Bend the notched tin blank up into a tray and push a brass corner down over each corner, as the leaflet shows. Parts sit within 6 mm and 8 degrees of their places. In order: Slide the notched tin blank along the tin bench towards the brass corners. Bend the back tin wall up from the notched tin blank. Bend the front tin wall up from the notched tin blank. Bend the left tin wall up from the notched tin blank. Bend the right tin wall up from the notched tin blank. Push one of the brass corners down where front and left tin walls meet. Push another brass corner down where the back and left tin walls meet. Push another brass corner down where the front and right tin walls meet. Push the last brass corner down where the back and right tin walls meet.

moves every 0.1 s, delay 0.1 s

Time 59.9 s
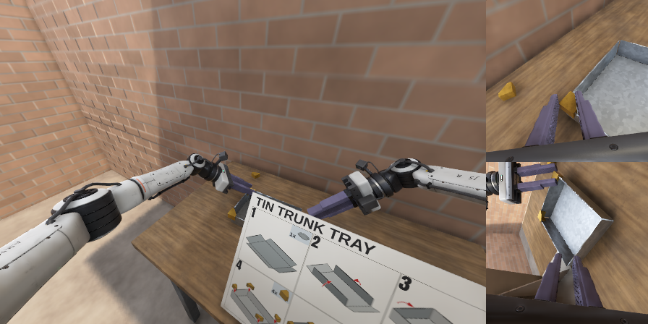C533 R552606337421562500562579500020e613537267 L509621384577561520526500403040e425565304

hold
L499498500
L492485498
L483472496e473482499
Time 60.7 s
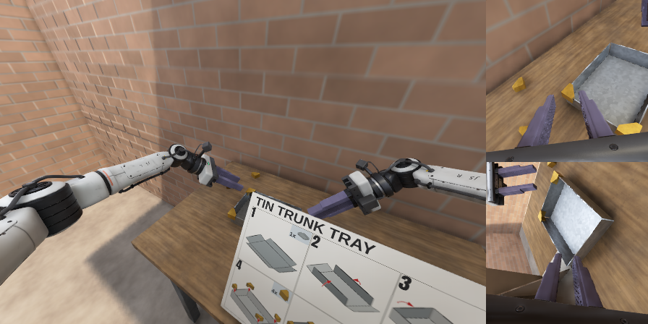C533 R552605337421561500561579500020e613537267 L493610380576561521526500403042e410558301

L475494492
hold
hold
hold
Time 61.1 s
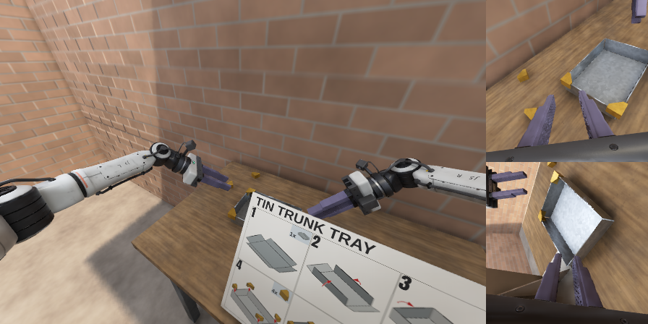C533 R552605337421562500562579500020e613537267 L484607378576561520526500403042e400557297

L499500500
B500500494
B500500482
B500500469
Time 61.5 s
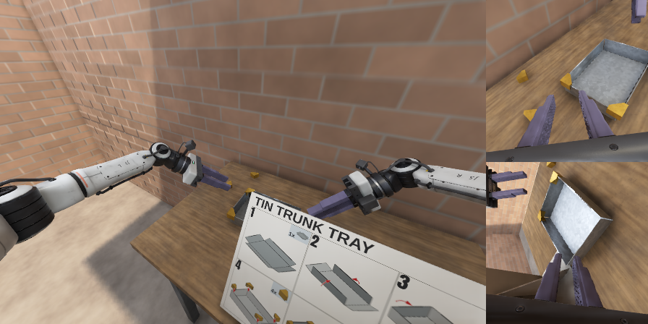C533 R552605337421562500562579500020e612537268 L484607378577561520525500403042e400557296

R502500500 L502500500 B500500457
L502500500 B500500447
R501500499 L502500500 B500500439
B500500433
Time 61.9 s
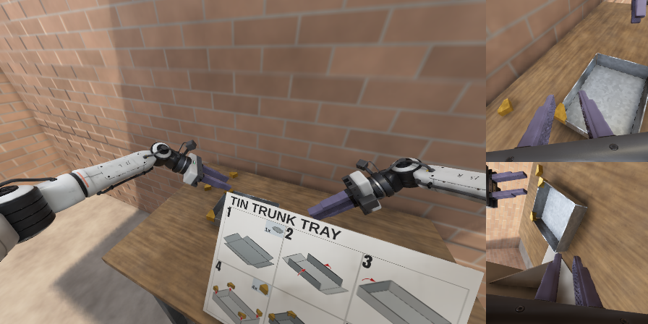C533 R552605337421562500562579500020e611537270 L485607378577561520525500403042e399557294

B500500428
R500500500 B500500426
B500500427
L500500500 B500500430
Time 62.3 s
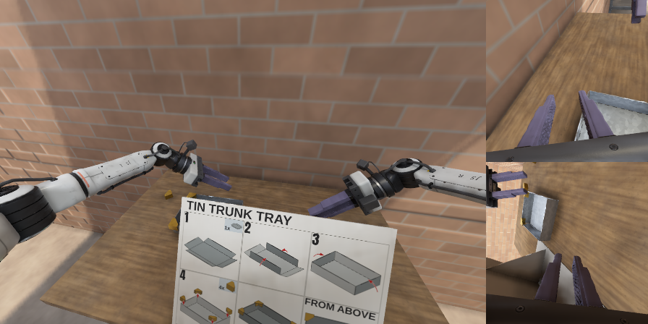C533 R552605337421562500562579500020e611537270 L485607378577561520525500403042e398557294

B500500435
B500500442
B500500450
B500500460
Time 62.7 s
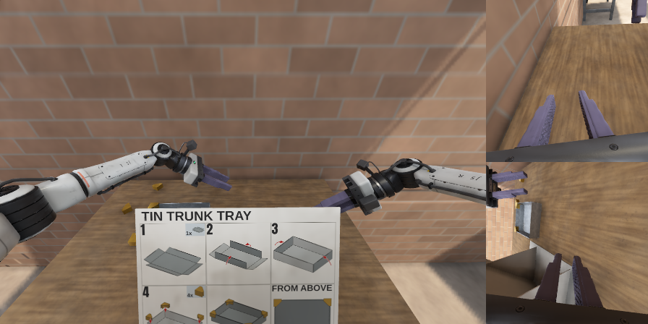C533 R552605337421561501561579500020e612537269 L485607378576561520525500403042e399557295

R499500500 L499500500 B500500472
L498500500 B500500485
R498500501 L497500500
hold
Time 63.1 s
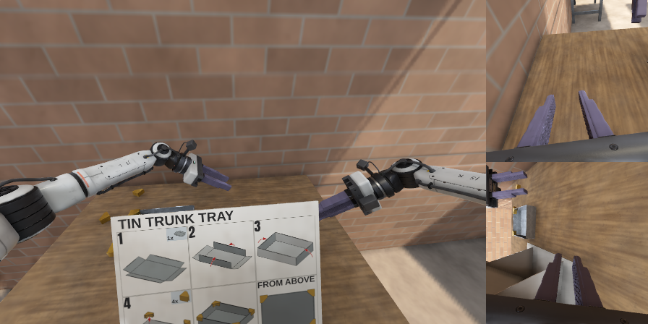C533 R552605337421561500561579500020e613537267 L484607378576561520525500403042e400557297

hold
hold
hold
L478501496500497500517
L457503492500494500500
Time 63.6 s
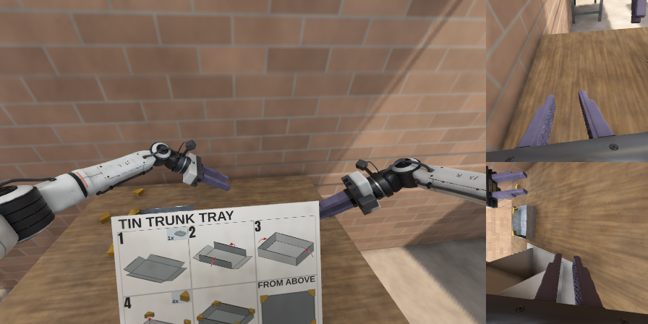C533 R552605337421562500562579500020e613537267 L484607378576561520525500403042e400557297

L448503491500493499500
L450503491500493499500
L451504490500493500500
L451503490501493500500
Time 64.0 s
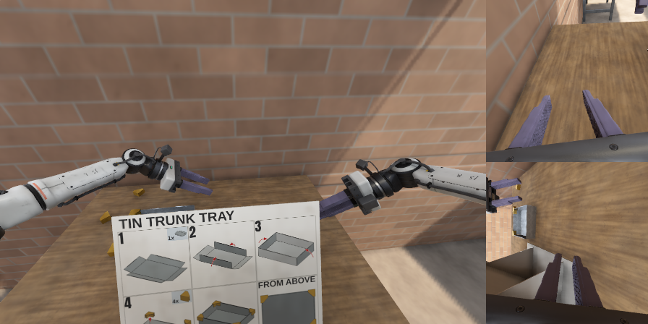C533 R552605337421562500562579500020e613537267 L464609374574561528535500406059e386557286

L450503491500493499500
L450503491500493499500
L451503491500493500500
L450503491500493500500
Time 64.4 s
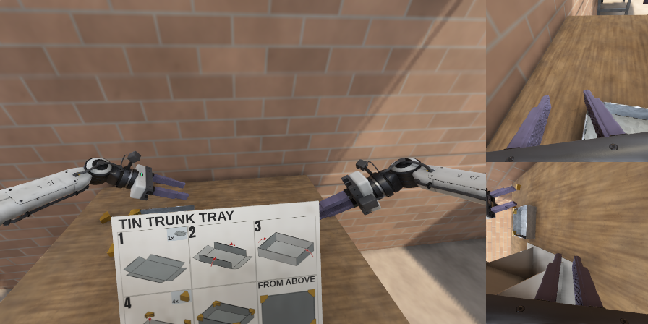C533 R552605337421561500561579500020e613537267 L441610369571560537546500411059e375555273

L450504491500493499500
L450504491500493499500
L450503491500493500500
L450503490500493500500
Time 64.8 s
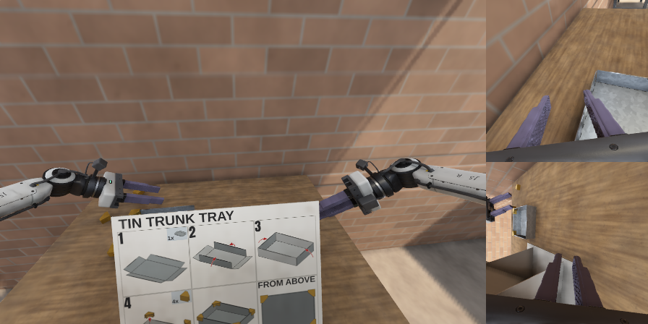C533 R552605337421562500562579500020e613537267 L419612365567559545555500417059e369552263

L450504490500493500500
L451504491500493500500
L451503491500493500500
L450503491501493499500
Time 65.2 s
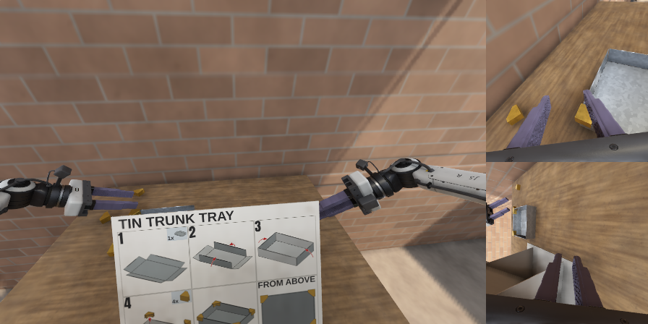C533 R552605337421562500562579500020e613537267 L396613361562559552564500423059e366549256

L452505491501493499500
L456509492500493500500
L471521495500493500500
L486530498500495500500
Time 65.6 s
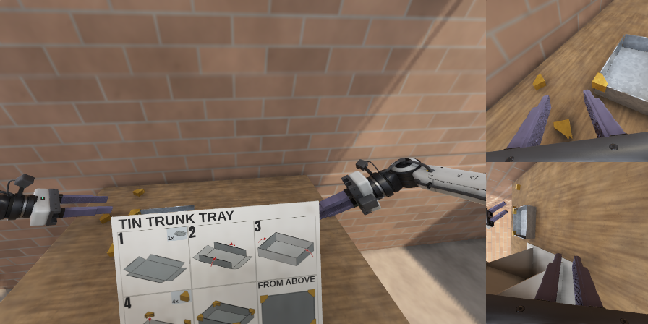C533 R552605337421562500562579500020e613537267 L375615357556558559572500431059e365549253

L495521500500497500500
L499507500
hold
hold
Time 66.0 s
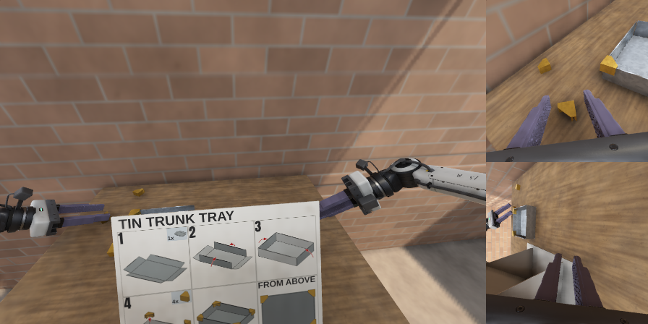C533 R552605337421562500562579500020e613537267 L371624356554557562576500435059e366552254

L499507501
L497513502e504505509
L498510502500499500460e503502505
L499502502500499500460
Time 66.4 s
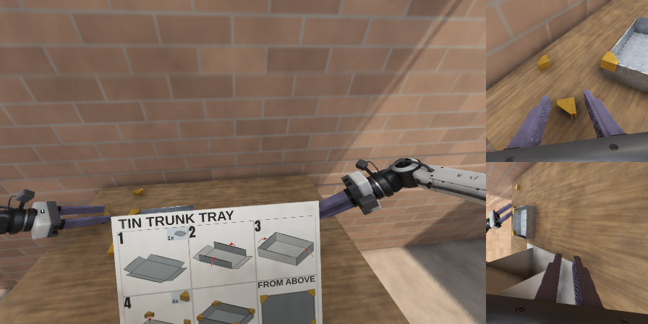C533 R552605337421562500562579500020e613537267 L371626357554558562576500434059e366553256

L500500499499500500460
hold
L500500500500500501460
L500500500500500500469
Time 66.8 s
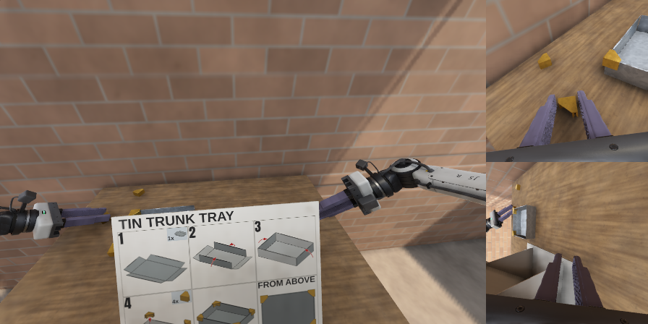C533 R552606337421562500562579500020e613537267 L370627357553558562576500435031e367553257

L500500500500500500500
hold
L501489499500502500500
L502468498500506500500
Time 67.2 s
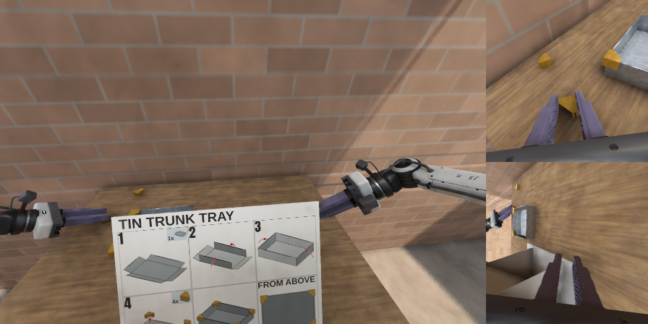C533 R552606337421562500562579500020e613537267 L370627357553558562576500435031e366553256

L507459496500509500500
L518466493500511500500
L530479490500511499500
L541491486500510499500
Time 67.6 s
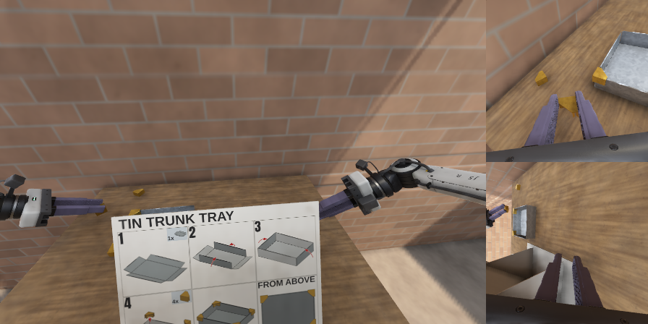C533 R552606337421562500562579500020e613537267 L374613355560558555568500426031e365548254

L547497484500510500500
L549500483500510500500
L549500483500511499500
L548500483500511499500
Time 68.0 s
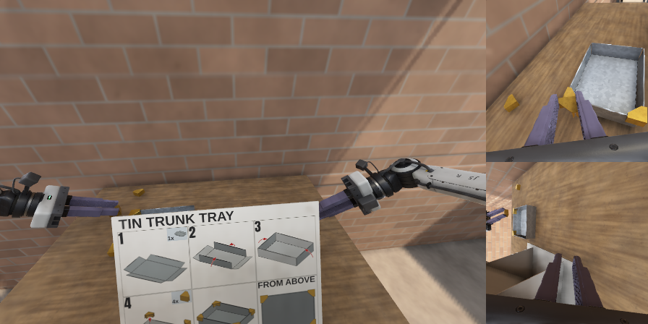C533 R552606337421562500562579500020e612537267 L394611348567558545556500417031e363544249

L548500483500510500500
L548500483500510500500
L548500483500510499500
L549500483500510499500
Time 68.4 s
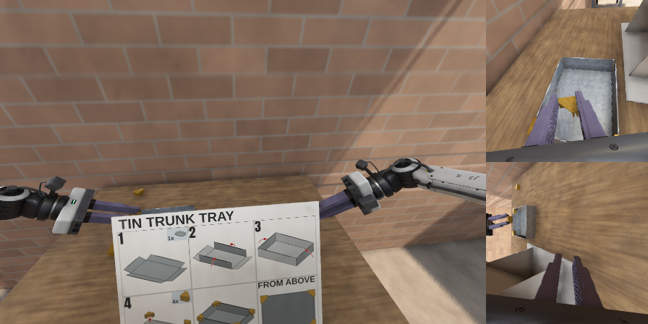C533 R552606337421562500562579500020e612537267 L416611341574558534542500409031e363543248

L548499483500511500500
L548499483500511500500
L548500484500510500500
L548500484500510500500
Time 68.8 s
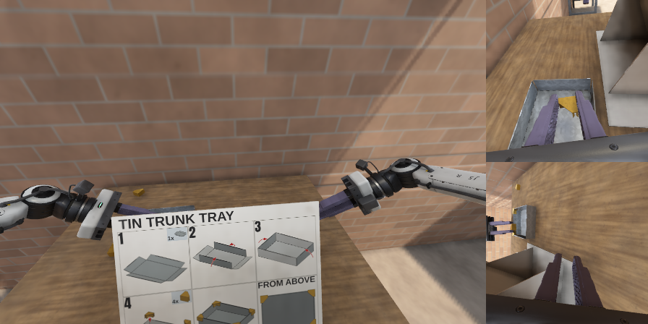C533 R552606337421562500562579500020e613537267 L438611333578558521526500404031e364546251

L541503485500509499500
L530508489500506499500e505507513
L518509493500504500500
L507504497
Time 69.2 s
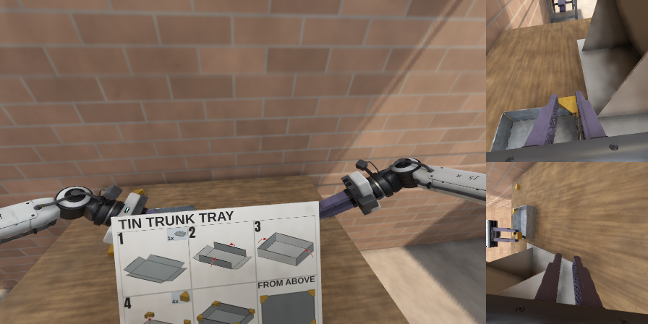C533 R552606337421562500562579500020e613537267 L456613327581558511514500401031e366550257

hold
hold
hold
hold
L499507502500499500500
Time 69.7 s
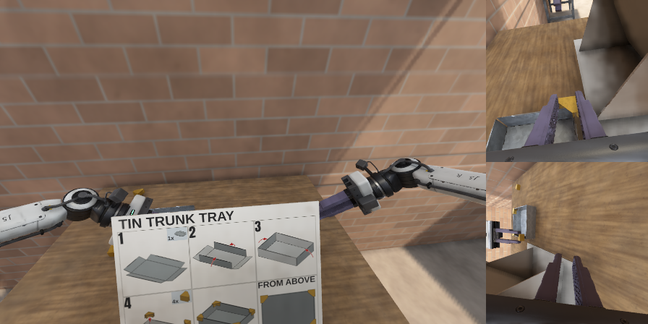C533 R552605337421562500562579500020e613537267 L458614326581558510512500401031e367550258

L499514502500498500500
L500516501
L500514500
L500511499
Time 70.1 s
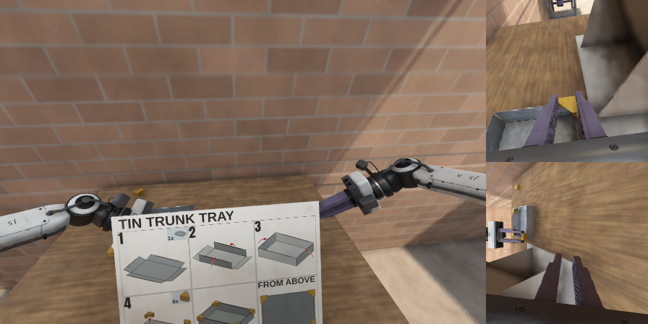C533 R552605337421562500562579500020e613537267 L457618327581558512514500401031e367552259

L500507498
L499507498
L499507498499500501500
hold
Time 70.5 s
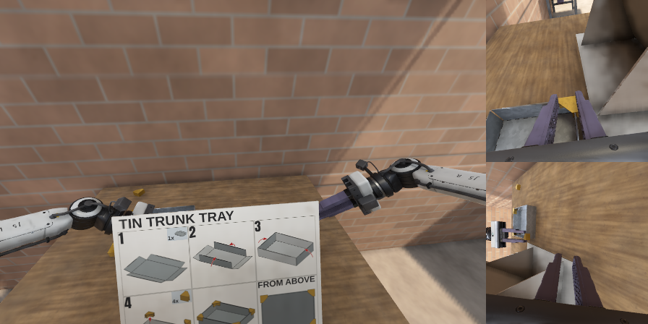C532 R552606337421562500562579500020e612537268 L457620327581557512514501401031e367553259

hold
L500503498
L500500499499500501514
L501499499
hold
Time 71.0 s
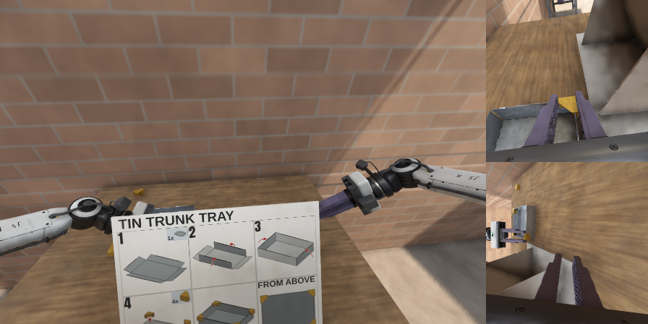C533 R552606337421562500562579500020e613537267 L457620327581558512515500401031e367553259

hold
hold
hold
L499498501500499500514
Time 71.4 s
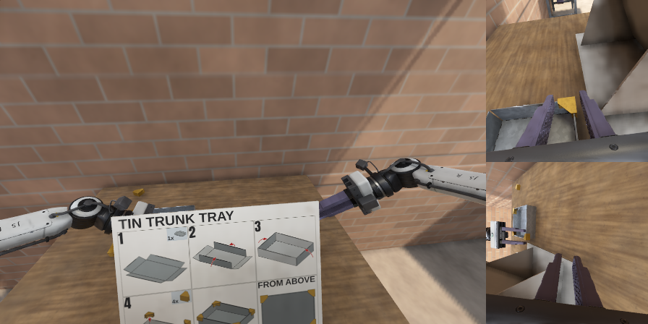C533 R552605337421562500562579500020e613537267 L458620327581558512514500401045e367553259

L493487507499494501500
L486477514498489502500
L475483523498486503500
L466494531498485503500
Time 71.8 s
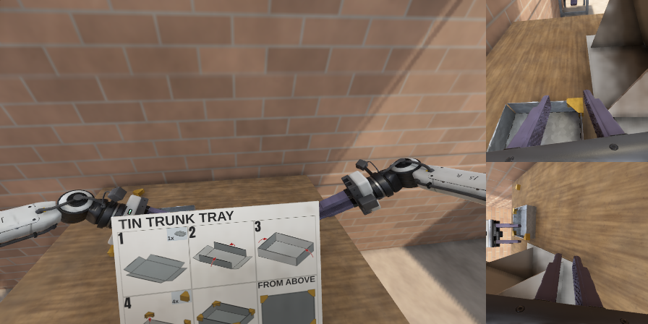C533 R552605337421562500562579500020e613537267 L453614331578560520526498403059e366549257

L462500535498486503500
L462502535498486503500
L462502534498486503500
L461501534498485502500
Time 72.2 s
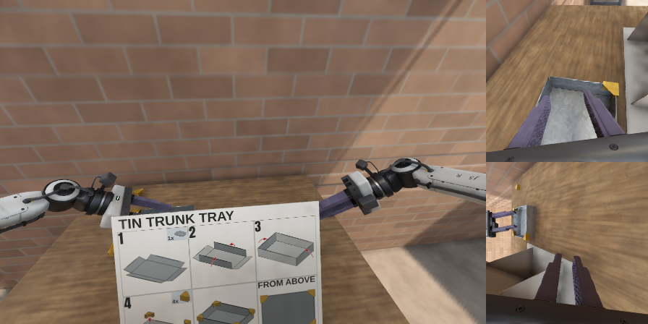C533 R552606337421562500562579500020e613537267 L436613346569564534547497412059e365548256

L461501535498485503500
L461502535498486503500
L460502534498486503500
L460501533498485503500
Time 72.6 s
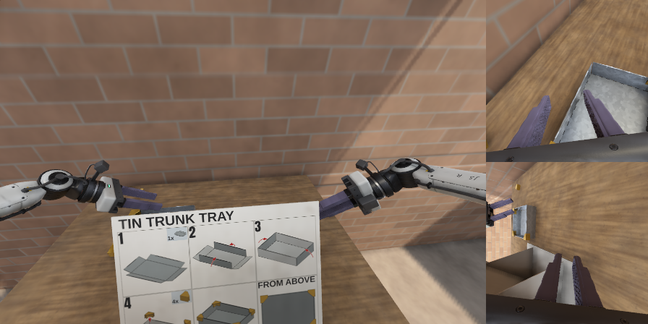C533 R552606337421562500562579500020e613537267 L419614362558568545565496424059e367549259

L461501534498485503500
L460501534498485504500e508501517
L460501533498485504500e509499518
L461501533499486503500
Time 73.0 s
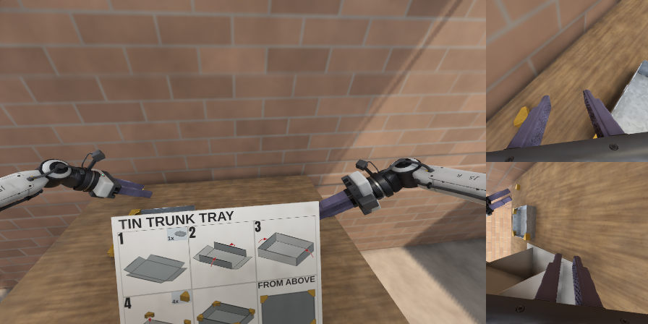C533 R552606337421562500562579500020e613537267 L401614377543572554580497441059e370551265

L462504531498486503500
L466509528498485503500
L477520518499487503500
L488529508499490503500
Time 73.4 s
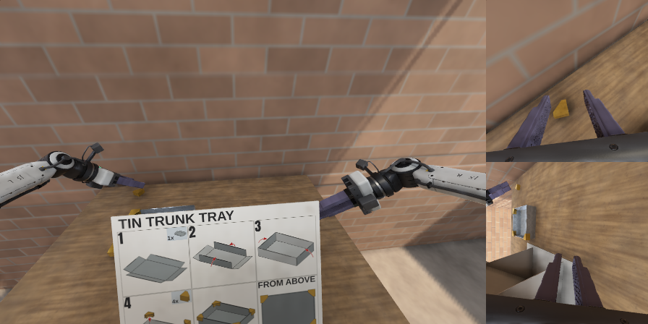C533 R552605337421562500562579500020e613537267 L385617389528575560591498459059e376553275

L496522503499494502500
hold
hold
L500500499
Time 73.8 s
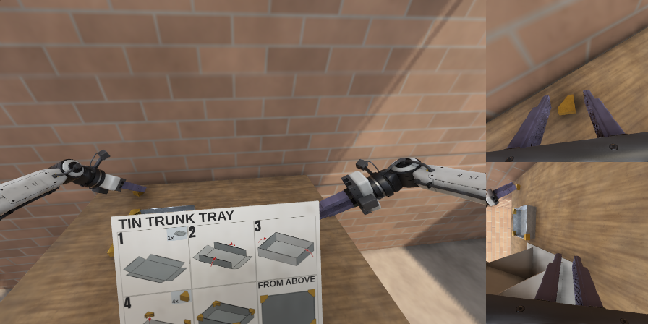C533 R552605337421562500562579500020e613537267 L383624391522576561594500466059e378555278

hold
hold
L498508501
L497514502500500500460
L499510502500501500460
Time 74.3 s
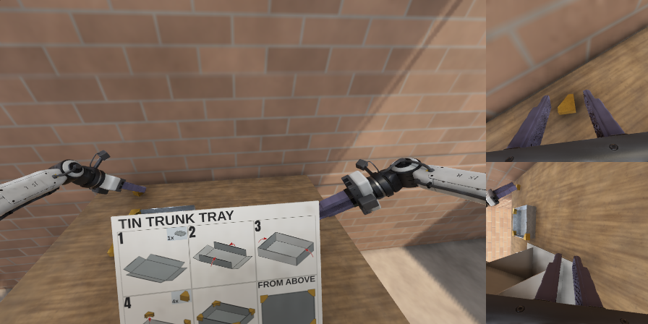C533 R552605337421562500562579500020e613537267 L383626391522576561594500466059e378556278

L499502501500500500460
hold
L500500500500500500460
L500500500500500500464
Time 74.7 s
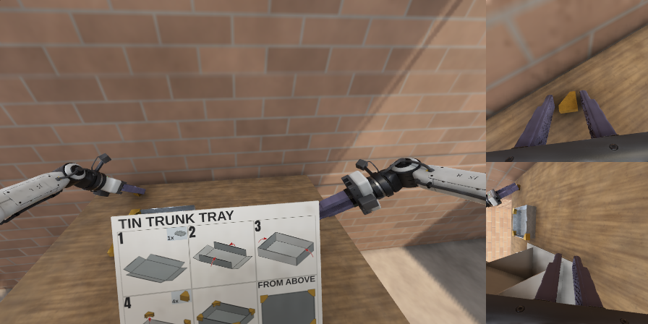C533 R552605337421562500562579500020e613537267 L382628391522576560594500466036e380557279

hold
hold
L500496500
L501477500
L501458500
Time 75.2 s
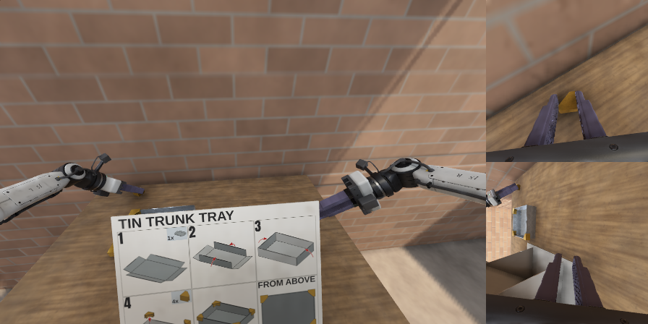C533 R552605337421562500562579500020e613537267 L382628391522577560594500466031e379557279

L499458501500496501500
L498470502501491502500
L498481504501486503500
L497487504500483503500
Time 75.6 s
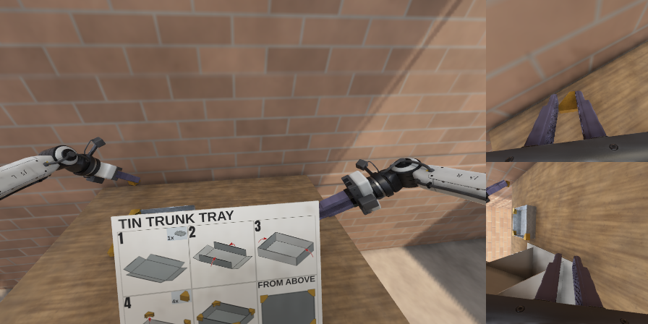C533 R552605337421562500562579500020e613537267 L382611392517577562596502472031e376550275

L497490503500482503500
L497492502501481503500
L499492502501481503500
L502491500500481503500
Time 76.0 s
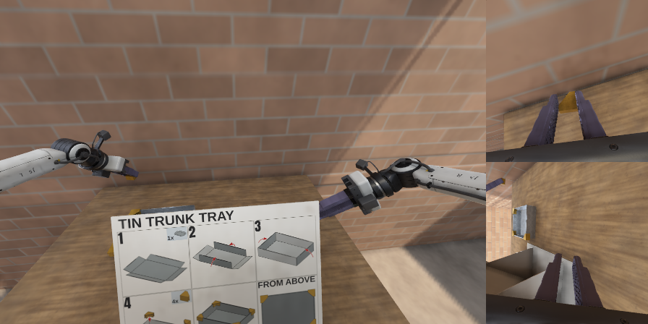C533 R552605337421562500562579500020e613537267 L381607393495576564600507499031e375546275

R500500500 L505491498499481503500
L507491496499482504500
L510491494499482504500
L512490493499481503500e516495518
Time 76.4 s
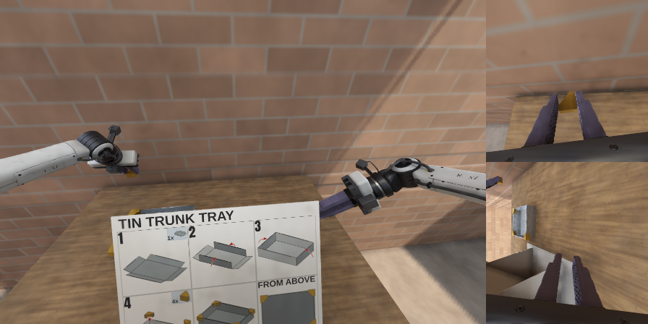C533 R552605337421562500562579500020e613537267 L383603392474576559595512527031e379545280

L514491491499481503500e519492521
L517491490499481504500e522494521
L520491487498482504500
L523492485497482504500
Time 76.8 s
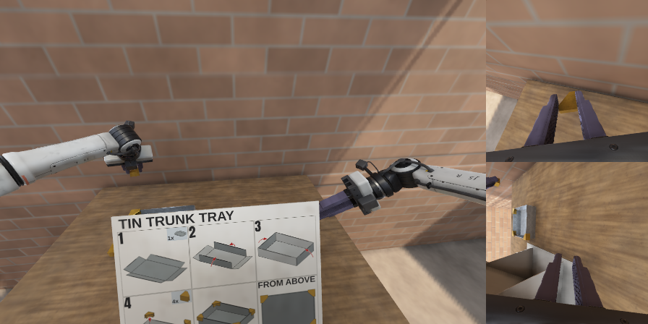C533 R552606337421562500562579500020e613537267 L389598388454575548583518553031e387543289

L525492484497482504500
L528491483498482504500
L531492481498481504500
L535493479497481504500
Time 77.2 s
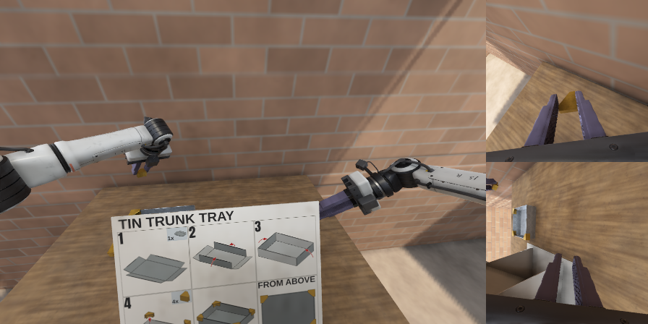C533 R552606337421562500562579500020e613537267 L400595381438573530564524573031e400542299

L538493477497482504500e543496518
Re500499499 L539494476497482504500e546489514
L542495474498482504500e550486512
L545496474498482505500e556489508
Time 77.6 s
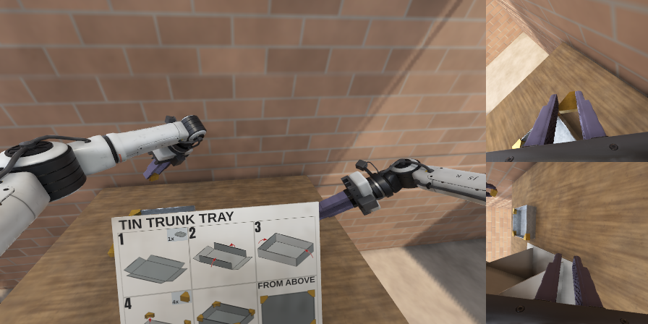C533 R552606337421562500562579500020e613537267 L417592371428569508539531587031e420539306

L547499474499483504500e559487504
L548502474501483503500e559488498
L545506476504483503500e556497494
L541512480506484501500e549507493
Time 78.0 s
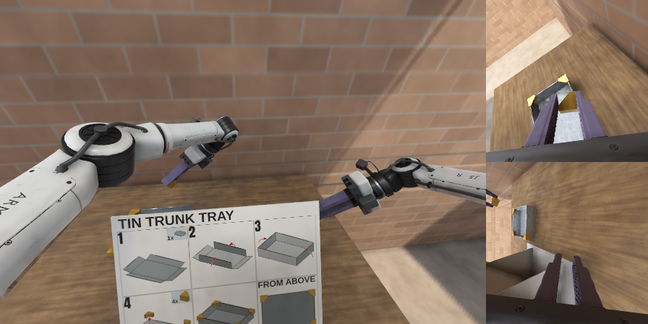C533 R552605337421562500562579500020e612536267 L438591360425564487512533594031e445534308

L531521488509487499500e530510494
L519527497513489497500
L504532505515492494500
L494533511516496492500
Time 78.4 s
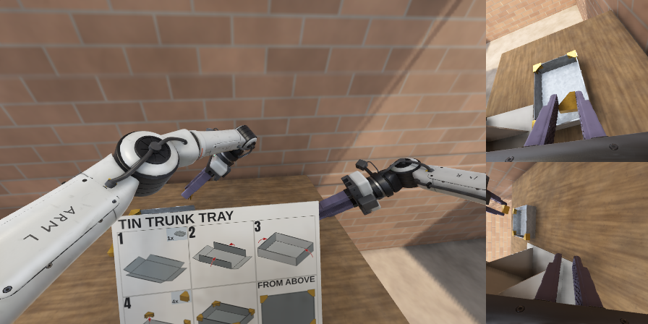C533 R552606337421562500562579500020e612537268 L452599354428567481492519598031e459537306

L492530511513498493500
L494527508508498495500
L497516504504499498500
L499505501
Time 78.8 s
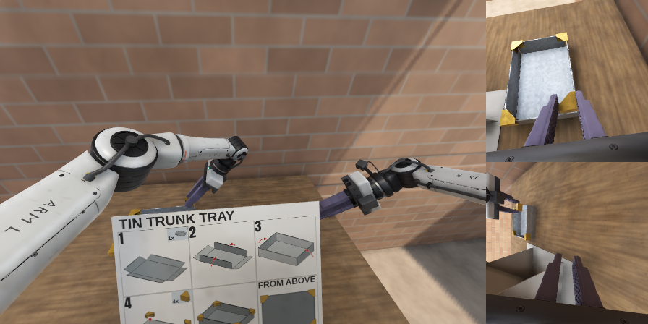C533 R552605337421562500562579500020e613537268 L449613358436576491487501599031e449537308

hold
hold
L500500500
hold
L501501500
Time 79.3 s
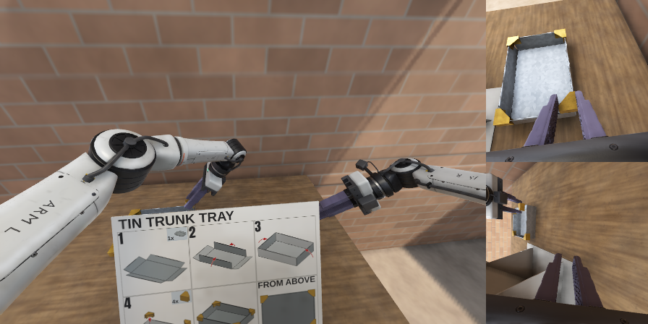C533 R552606337421562500562579500020e612537267 L449615359436576492487500599031e449537308

L502503501
L501506502
L501509501
L500512500
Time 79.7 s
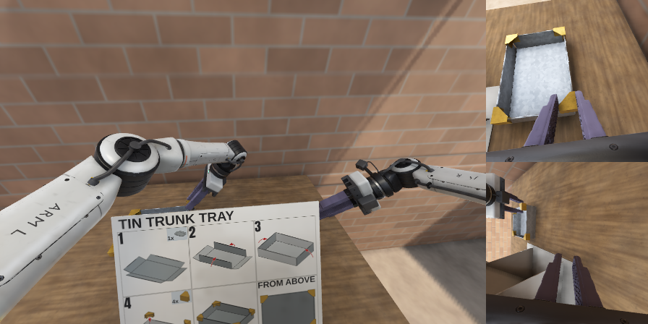C533 R552606337421562500562579500020e612537267 L449616359436576492487500599031e450539308

L500513500
L500511500
L500509499
L501508498
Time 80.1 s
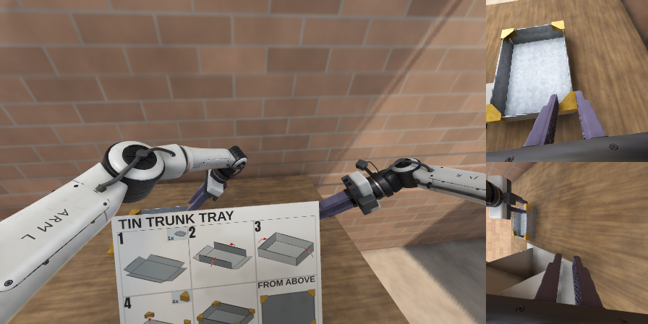C533 R552605337421562500562579500020e612537268 L449621359436576492487500599031e451542308

hold
hold
L501503499
L501499499500500499514
L501498499
